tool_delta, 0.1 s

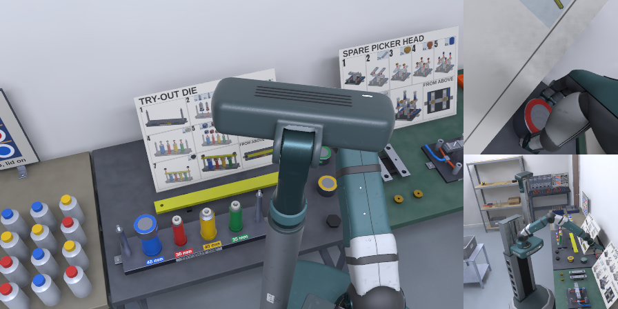R 185 1140 1063, 0 100 0, -11 0 99, 53, tips 15 13 125, 21 80 125, 4 81 126. Base. Camera 1166, -1 77 63, 100 1 0

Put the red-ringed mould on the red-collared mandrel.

R500500500500500500484t501517498i499490499m500495499 B500500500
